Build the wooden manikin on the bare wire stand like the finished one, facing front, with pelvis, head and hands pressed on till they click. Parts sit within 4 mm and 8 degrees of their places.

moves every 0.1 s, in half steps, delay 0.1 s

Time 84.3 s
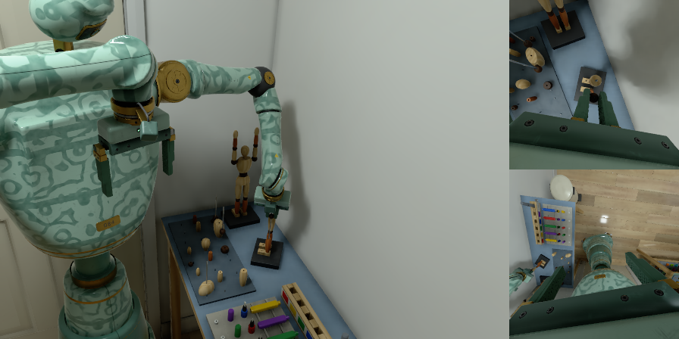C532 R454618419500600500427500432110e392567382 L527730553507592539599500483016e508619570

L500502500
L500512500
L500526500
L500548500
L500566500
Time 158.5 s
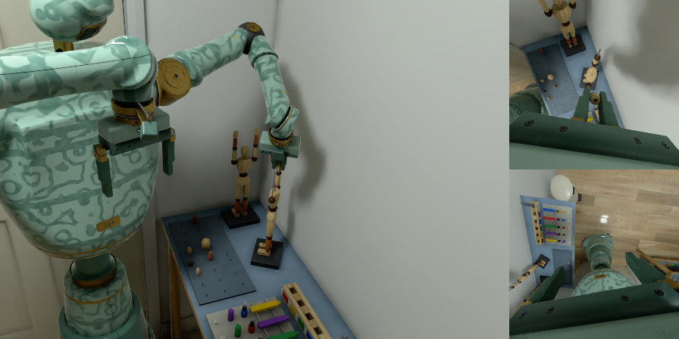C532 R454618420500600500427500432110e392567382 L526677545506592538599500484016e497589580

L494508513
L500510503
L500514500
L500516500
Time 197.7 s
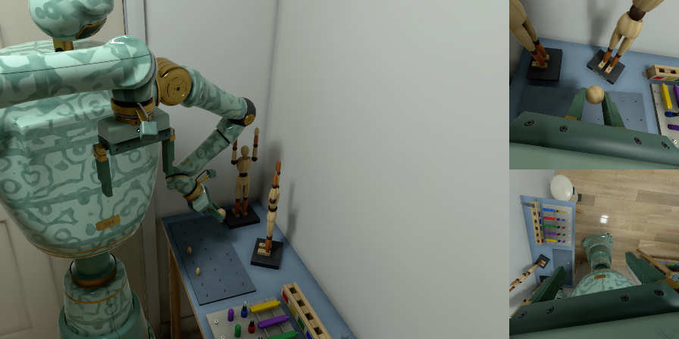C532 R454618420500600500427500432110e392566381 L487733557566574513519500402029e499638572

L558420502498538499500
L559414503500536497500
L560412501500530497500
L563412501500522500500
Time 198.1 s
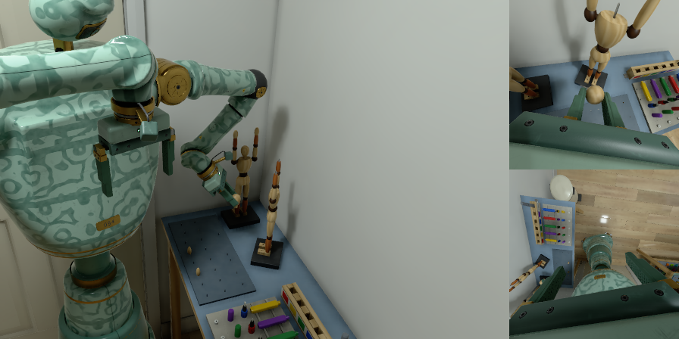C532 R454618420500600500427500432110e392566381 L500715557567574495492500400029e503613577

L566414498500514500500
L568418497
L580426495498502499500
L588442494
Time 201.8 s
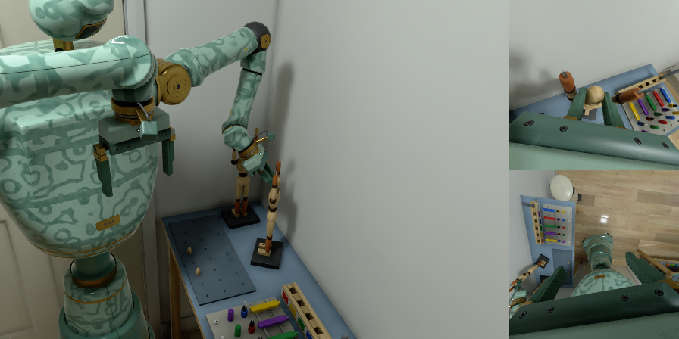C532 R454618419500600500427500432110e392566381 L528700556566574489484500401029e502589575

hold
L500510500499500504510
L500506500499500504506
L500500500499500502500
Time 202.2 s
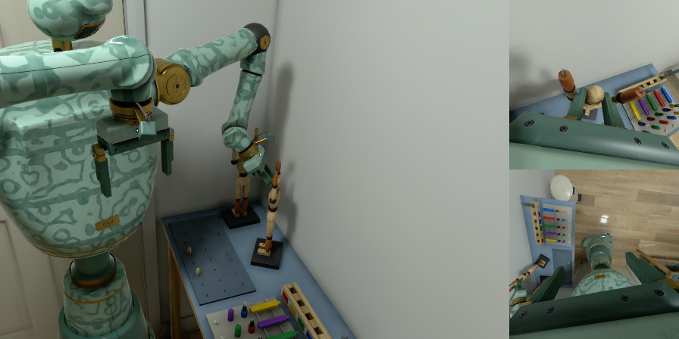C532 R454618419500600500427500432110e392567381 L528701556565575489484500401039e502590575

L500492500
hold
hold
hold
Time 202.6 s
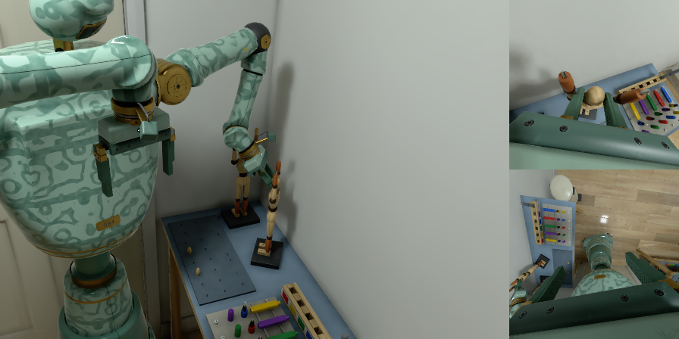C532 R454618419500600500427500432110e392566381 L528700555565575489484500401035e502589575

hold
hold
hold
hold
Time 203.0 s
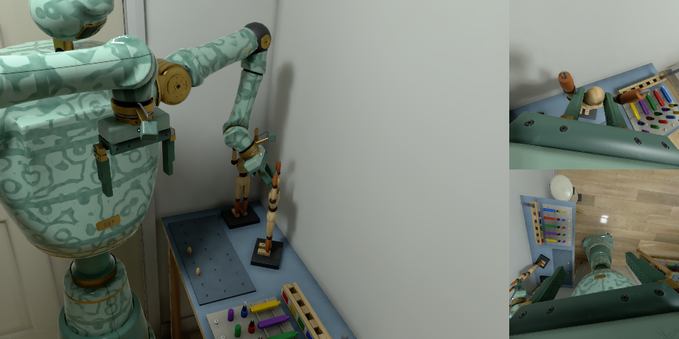C532 R454618420500600500427500432110e392566381 L528701556565575489484500401035e502589575

hold
L499496502501500498500
L497492500500500497500
L492488501
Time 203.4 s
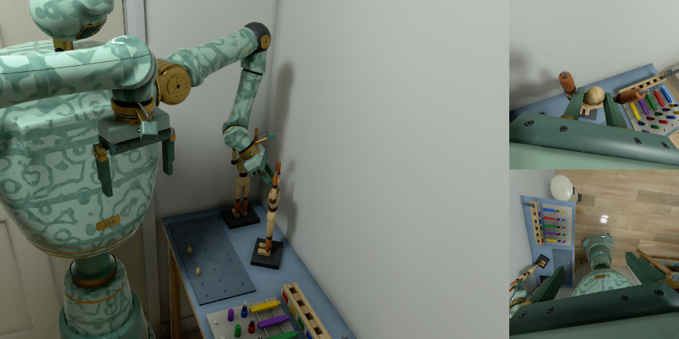C532 R454618420500600500427500432110e392566381 L528700556566574489484500401035e502588575

L486484502
L478474504
L470468504
L475472504
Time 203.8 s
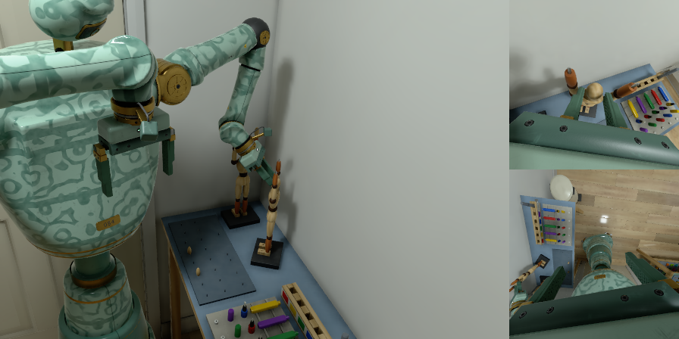C532 R454618420499600500427500432110e392566381 L524695556566574489484500401035e501584575

L480482503500500500489
L482498504502496501500
L477516505500488503500
L463542508499478504500
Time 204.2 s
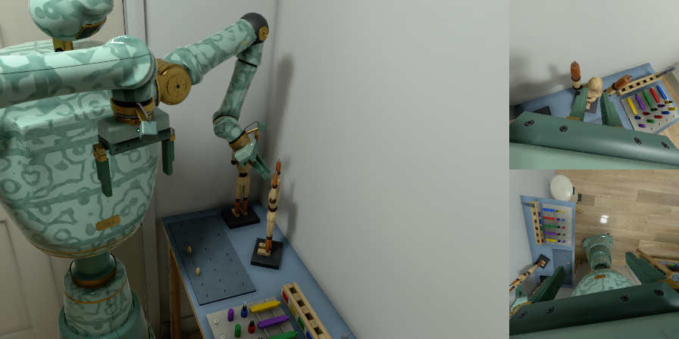C532 R454618419500600500427500432110e392566381 L519694557566575492487500401024e500584575

L446564511499470504500
L437576512501466506500
L435578512501464506500
L437574509501464506500
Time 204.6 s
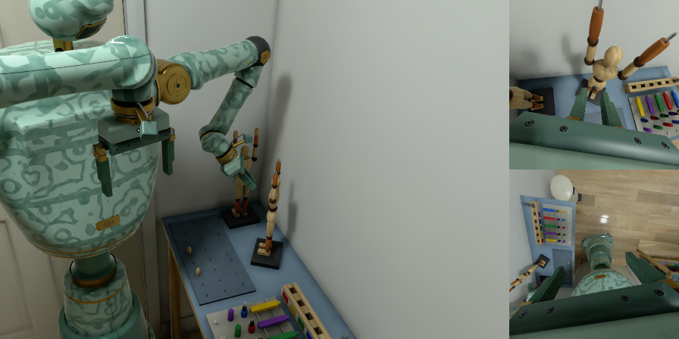C532 R454618420500600500427500432110e392566381 L507709560563577507511500401024e503605577

L438570508500462507500
L444562507498462506500
L448558505498462506500
L452554502498462506500
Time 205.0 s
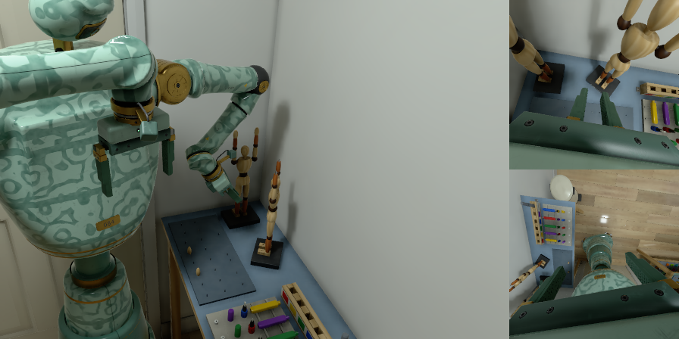C532 R454618419500600500427500432110e392566381 L495723561556580523538500408024e504624574

L456550500498464506500
L457546499497464508500
L458544497495462507500
L460540494497462505500e497542480
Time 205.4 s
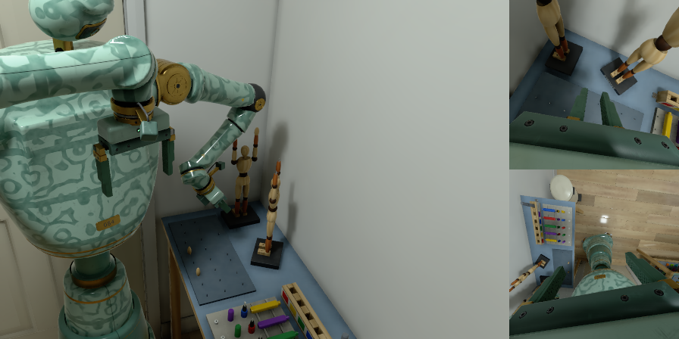C532 R454618419500600500427500432110e392566381 L485733561545582535562500422024e502636570

L463538493497464505500
L466536493497464505500
L466534493497462505500
L467532491495462504500
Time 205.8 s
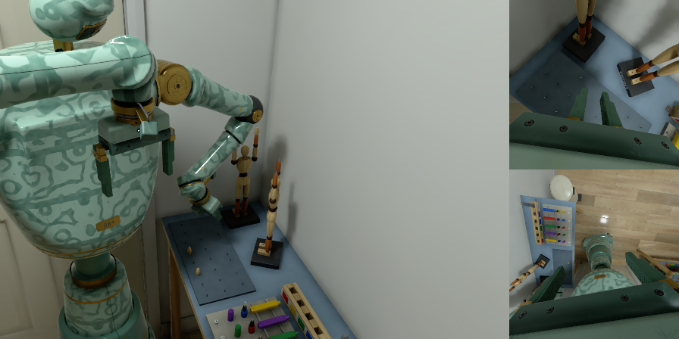C532 R454618419500600500427500432110e392567382 L478741560532584544581500442024e501643567

L468530490494464505500
L469528488494464505500
L472526488495462504500
L472526488493462503500
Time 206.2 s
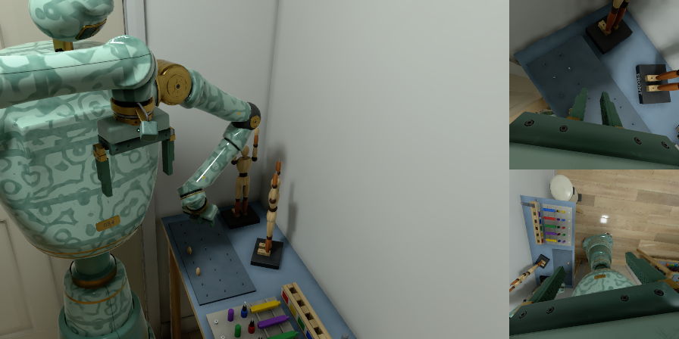C532 R454618419500600500427500432110e392567382 L471748557517587547594500466024e499647565

L472526488494464501500
L473526486494464501500
L473524486493464503500
L475524487494462501500
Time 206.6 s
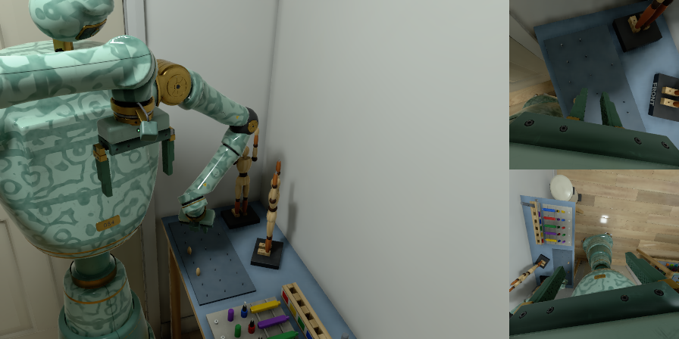C532 R454618419500600500427500432110e392567382 L466753555504589546600500492024e498650564

L473524486494462501500
L474526484493462500500
L475526487493464500500
L476524485493466500500e495510494
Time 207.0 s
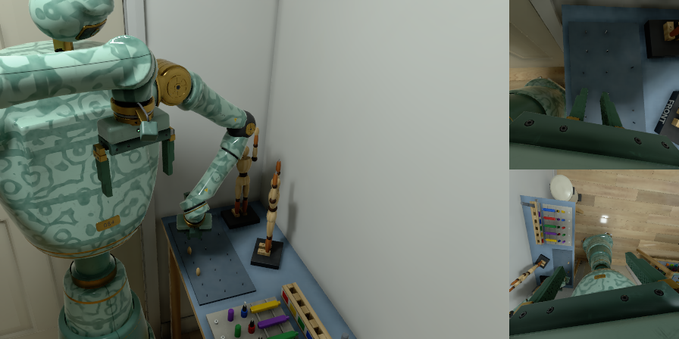C532 R454618419500600500427500432110e392567382 L460759552492591541598500520024e496653563

L478520487496470499500
L483514493496476499500
L487508498497486500500
L494504501498494499500
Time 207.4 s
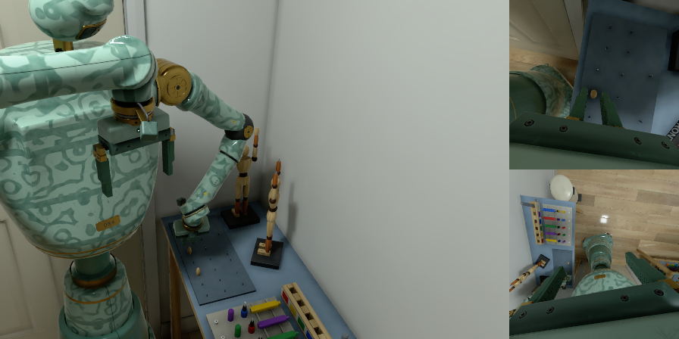C532 R454618419500600500427500432110e392567382 L457762550485592537593500537024e495655563

hold
L500500500500500500500
hold
hold
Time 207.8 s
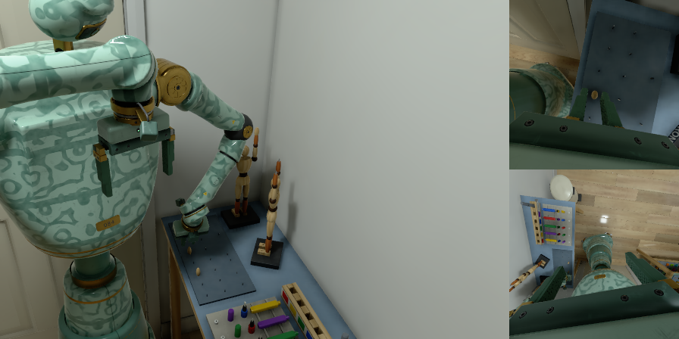C532 R454618419500600500427500432110e392567382 L456763550485592536592500538024e494655563

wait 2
L503508502
L506520502
L506532502
L504538501500498500500
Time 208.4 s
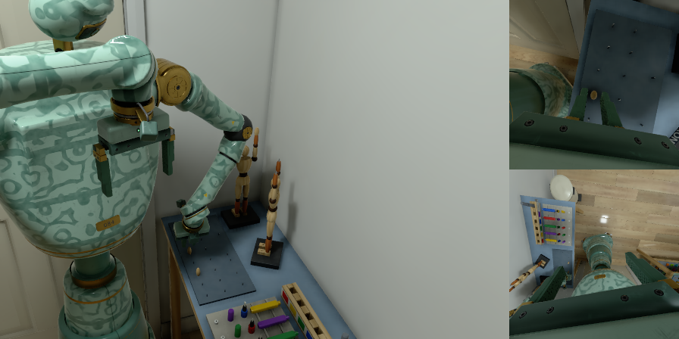C532 R454618419500600500427500432110e392567382 L457766550485592536593500538024e493657561

L502534501
L500524500
L500512500
hold
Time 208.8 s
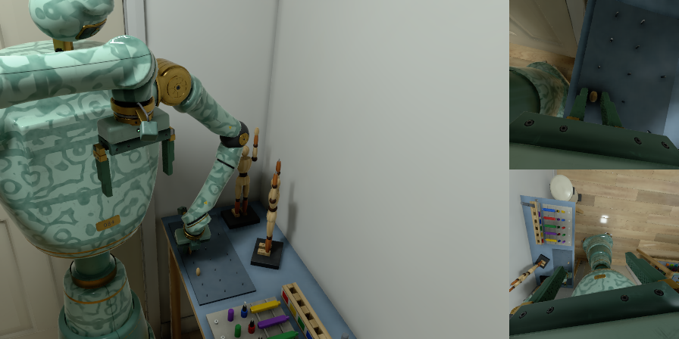C532 R454618419500600500427500432110e392567382 L458772551485592536592500539024e491660559

hold
L498498499500500500476
L499500502
hold
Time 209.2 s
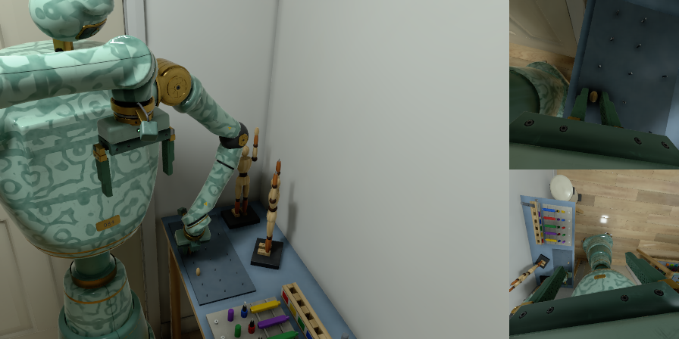C532 R454618419500600500427500432110e392567382 L458772551485592536592500539012e491660559

hold
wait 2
L500486500
L502468501500502500500
L514442498500504500500
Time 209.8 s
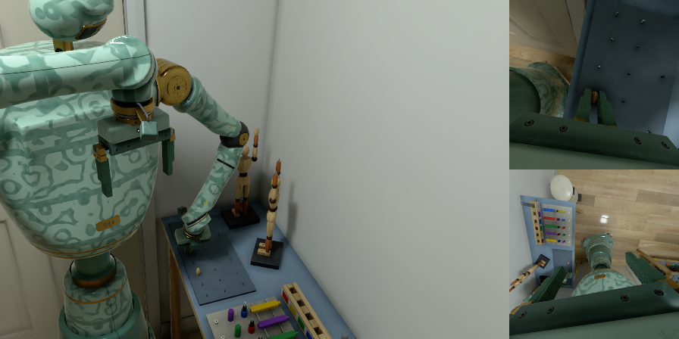C532 R454618419500600500427500432110e392567382 L458769551485592536592500538012e492658561

L528422495500508500500
L545410492500512500500
L555404492500514500500
L557404492500514500500
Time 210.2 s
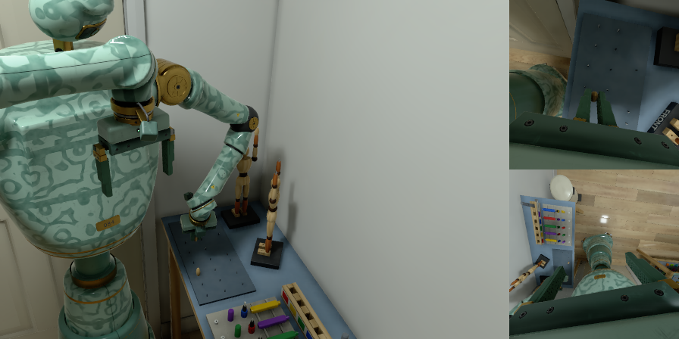C532 R454618419500600500427500432110e392567382 L466751549488592537595500531012e500645566

L561408494500516500500
L563408498502516501500
L563410501503516500500
L565410505501516498500
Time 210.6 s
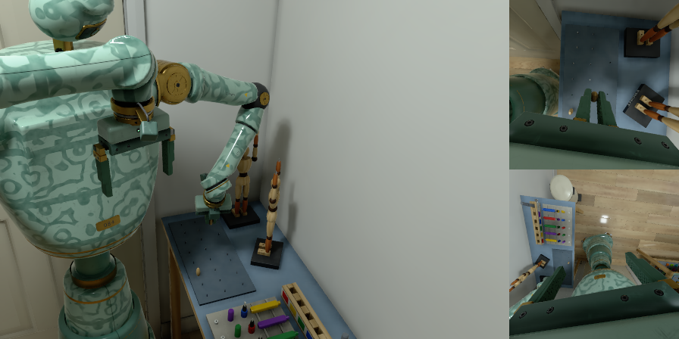C532 R454618419500600500427500432110e392567382 L479732548492592539598500520012e506627570

L567412506500516500500
L568414511500516500500
L570414513500516500500
L573416515500516500500
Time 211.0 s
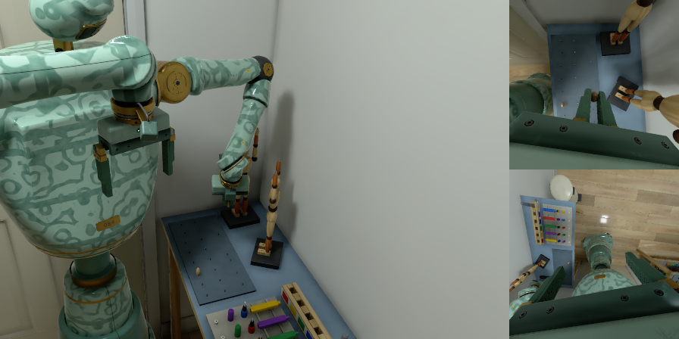C532 R454618419500600500427500432110e392567382 L494713550497592539600500509012e506607574

L573416518500516500500
L572418519500516500500e468418517
L573418522501516498500e463424518
L575418526501516498500
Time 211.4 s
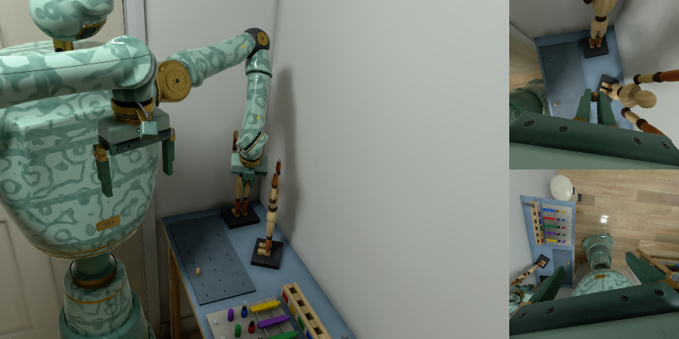C532 R454618419499600500427500432110e392567382 L509696554501592539600500497012e500589578

L574422528500516500500
L572428527500516500500
L565434526501514498500
L548450519501510498500
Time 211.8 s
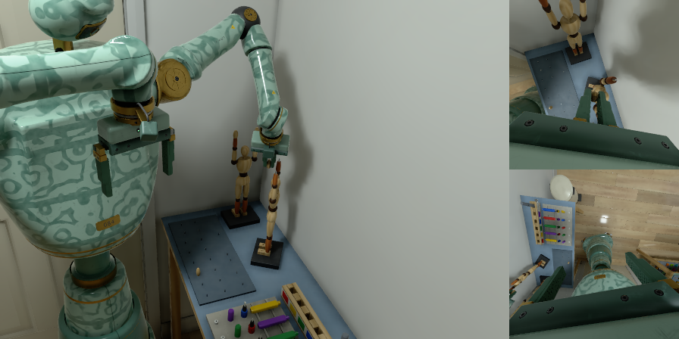C532 R454618419500600500427500432110e392566381 L524680560505592539599500486012e492577579

L530470514500506500500
L514486508
hold
L500500500
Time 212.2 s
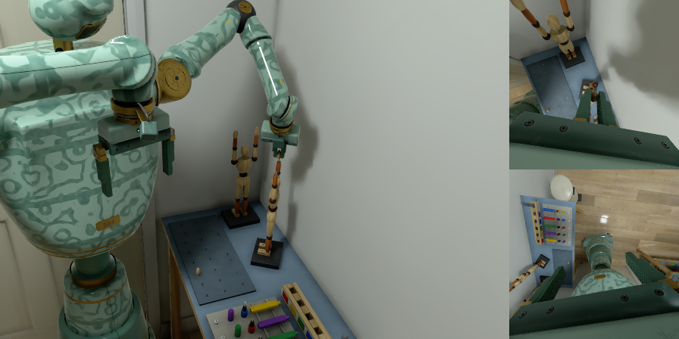C532 R454618419500600500427500432110e392566381 L528676561506592539599500483012e490575580

hold
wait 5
L501500513
L504502525
L504504525
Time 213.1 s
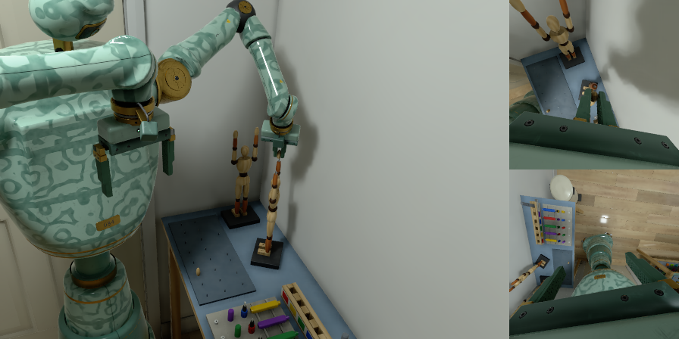C532 R454618419500600500427500432110e392566381 L529676564506592539599500483012e490575580

L503506520e493504507
L503508510
L500512503
L500514500
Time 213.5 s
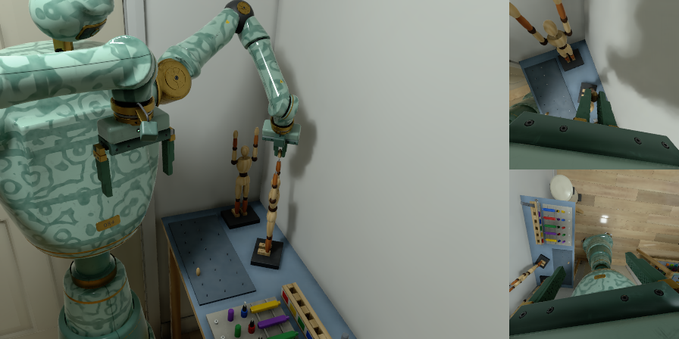C532 R454618419500600500427500432110e392567382 L529678566506592539599500483012e489576581

L500514500
L498510499
hold
hold
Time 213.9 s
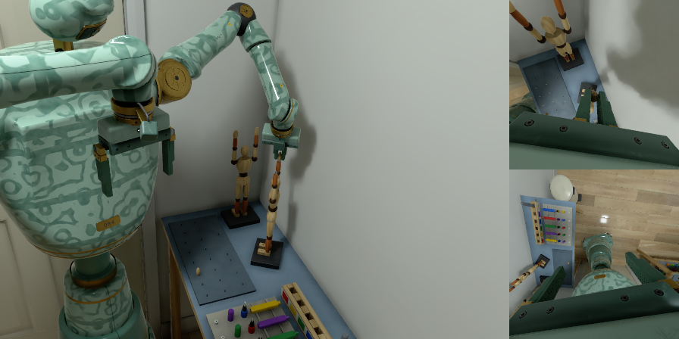C532 R454618419500600500427500432110e392567382 L529680566506592539599500483012e491577580

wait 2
L500502500
L500504500
L499506502
L499506502500500500510
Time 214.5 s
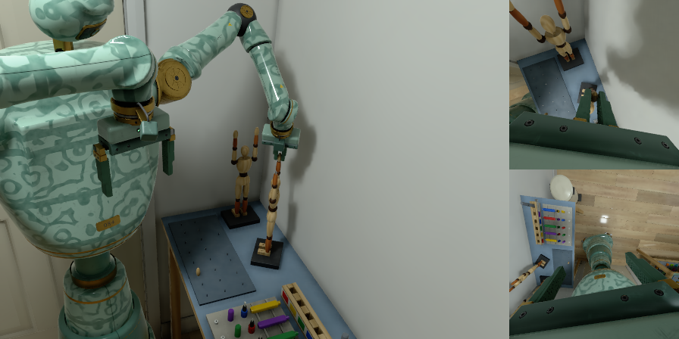C532 R454618419500600500427500432110e392567382 L529681566506592539599500483012e491578580

L500504500500500500507
hold
hold
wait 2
L498480499
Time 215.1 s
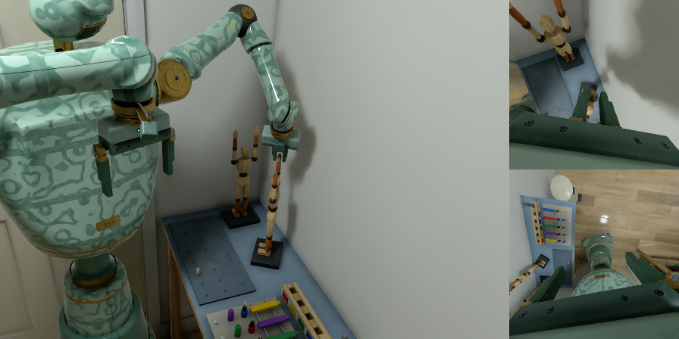C532 R454618419500600500427500432110e392567382 L529682566506592539599500483019e491578580

L497462500
L499460502
L500470500497500500481
L498484499486500502500
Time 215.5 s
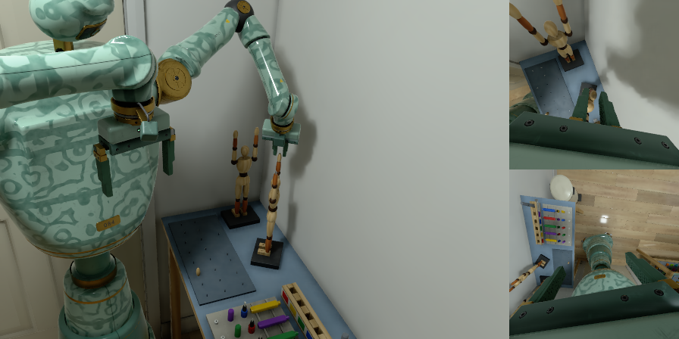C532 R454618419500600500427500432110e392567382 L529675566506592539599500483017e488573580

L500496497472500505500
L498500499465500504500
L498500499464500506500e459512530
L500500497464500506500
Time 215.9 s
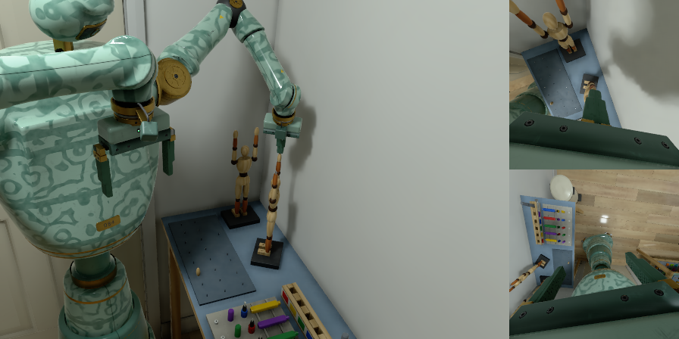C532 R454618419499600500427500432110e392567381 L529674566503598519599500483000e480573585

L501500496467500506500
L501504498479500502500
L501510498
L500514497
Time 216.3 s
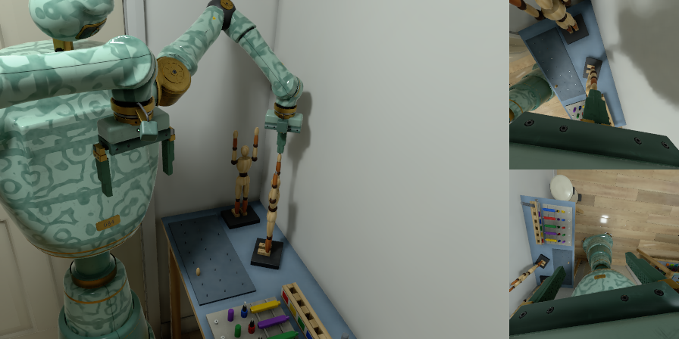C532 R454618420500600500427500432110e392567381 L529675566500600500599500483000e476577589

L498516496500500500500
L496516495
L497522493
L497524493
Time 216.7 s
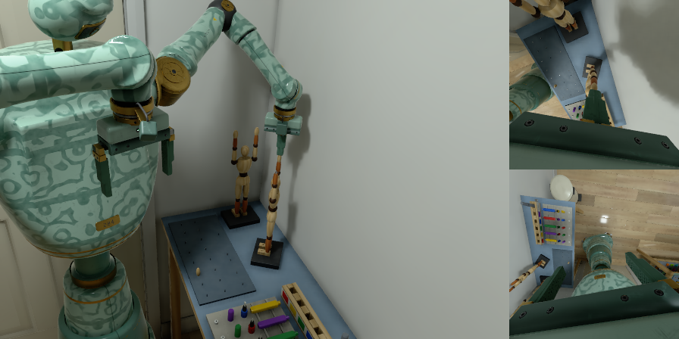C532 R453618419500600500427500432110e392566381 L529677565501600501599499484000e477577588

L500524493
hold
L499524494498500503500
hold
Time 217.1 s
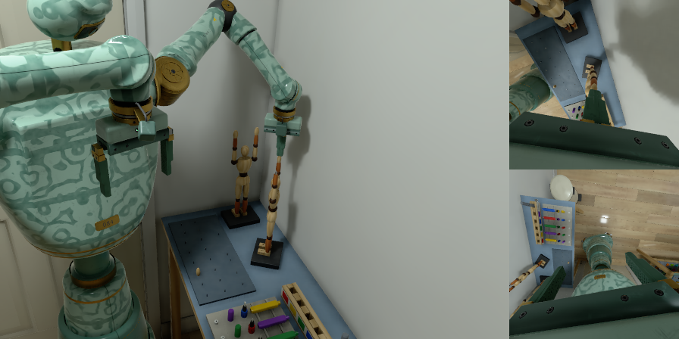C532 R453618419500600500427500432110e392567381 L529677565501600501599499484000e477577588

hold
L497526493
L499528492
hold
hold
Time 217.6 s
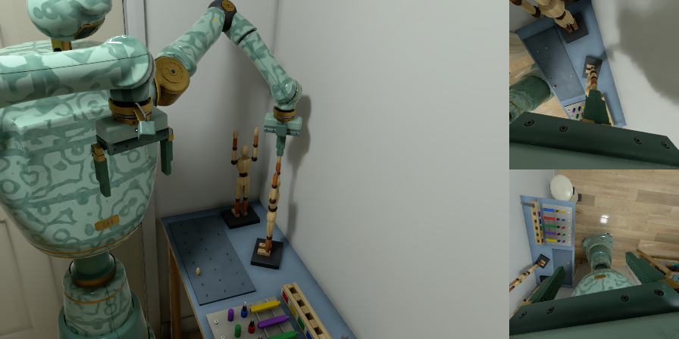C532 R453618419500600500427500432110e392567381 L529677565501600501599499484000e478577588

hold
L498518496
L498508499
L500502503
L501494506
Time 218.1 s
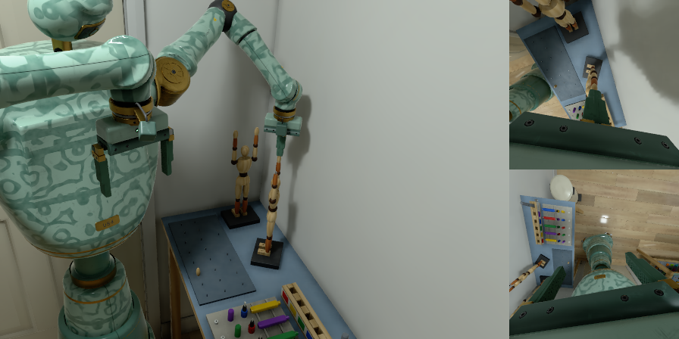C532 R454618419500600500427500432110e392567381 L529677565500600501599500484000e477577588

L498488503
L499482502
L497476498
L492476494500500500524
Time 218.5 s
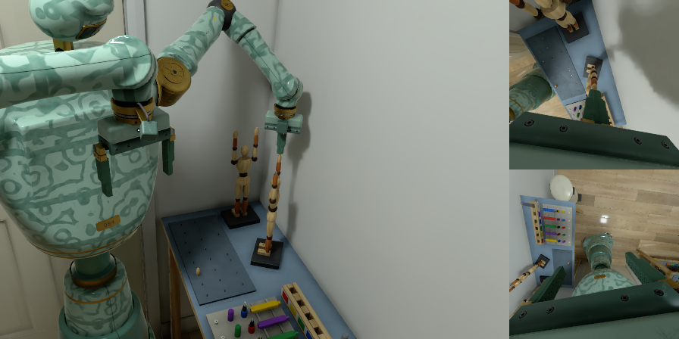C532 R454618419500600500427500432110e392566382 L529674566500600500599500484000e475575588

L478494482503498500500
L465518470504494501500
L452548461504492501500
L444572455506492499500e535518493
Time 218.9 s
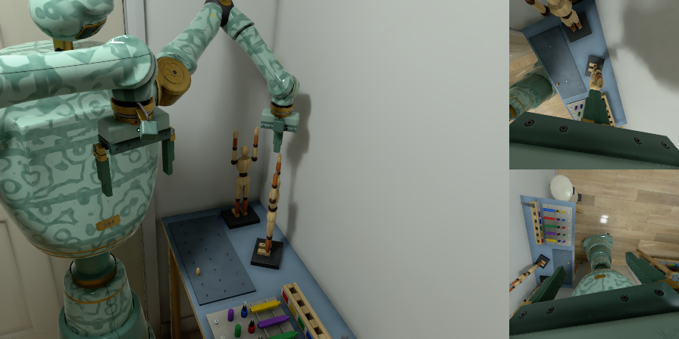C532 R454618420500600500427500432110e392566382 L524675561500600502599500486000e476573587

L440582453506492499500e547534492
L440584453507490500500e559548490
L442584457508488499500e563562488
L442588457508488499500e565576485
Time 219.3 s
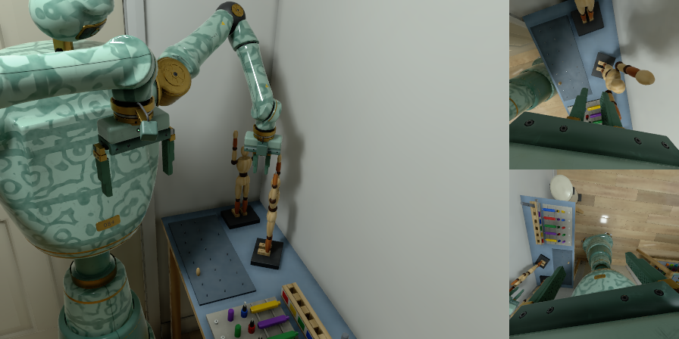C532 R454618420500600500427500432110e392566382 L511693551500600507600500493024e488583585

L444586458510488500500e565590478
L445586461510486500500
L446586462510484500500
L445588463512484501500
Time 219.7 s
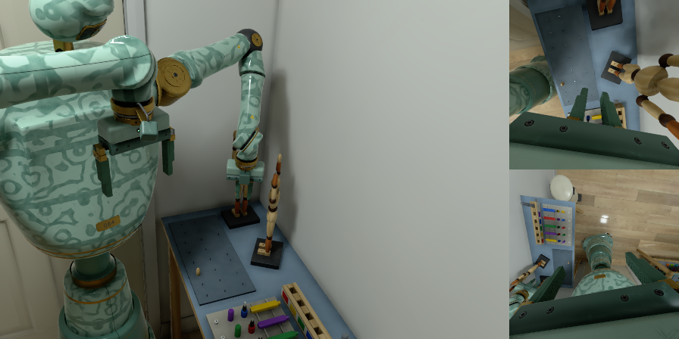C532 R454618419500600500427500432110e392567382 L499712543500599514600500502024e502603579

L442590464512484501500
L442588464512484501500
L441588465513482502500
L443590467513482502500
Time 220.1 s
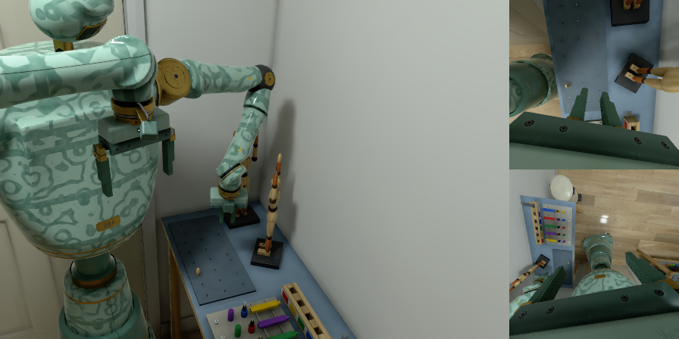C532 R454618419500600500427500432110e392567382 L487731535497597523599500514024e510627565

L444590468513482502500
L442590468515482503500e491598423
L444586468514482505500
L449580471512482504500
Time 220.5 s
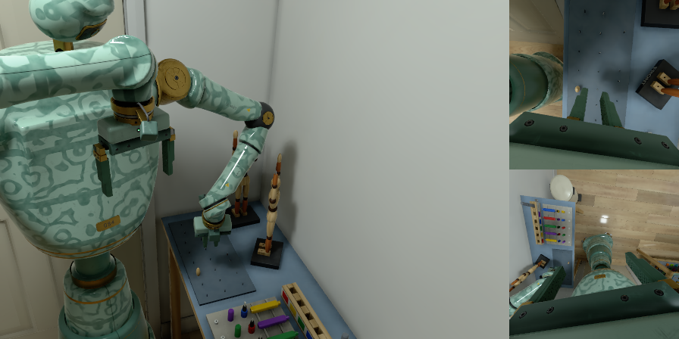C532 R454618420500600500427500432110e392566382 L475751528491594532596500527024e508649549

L461560479508486503500
L475536487503492502500
L487516494502496501500
L497504498
